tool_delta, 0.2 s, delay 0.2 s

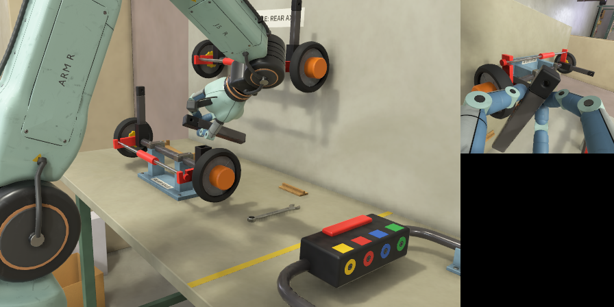R -59 176 941, -49 57 66, -1 -76 65, 18, tips 0 -23 147, 9 11 142, -7 11 142. Base. Camera 422, 1 25 97, 100 -2 0

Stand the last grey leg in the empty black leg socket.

R498552502480513545485t500520491i493490494m509488493 B500500500
